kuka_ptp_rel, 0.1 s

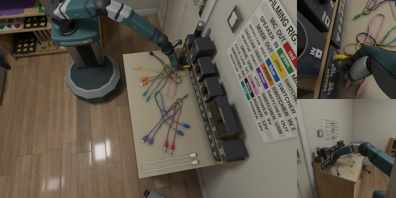R joints -64 59 59 26 101, 378 728 36, -29 76 -58, 81 -13 -57, 0, tips 13 37 124, 16 57 126, 6 45 63. Torso joints 506. Base. Camera 998 358 996, -37 10 -92, 17 99 4

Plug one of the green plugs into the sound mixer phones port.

GRIP(0.5)
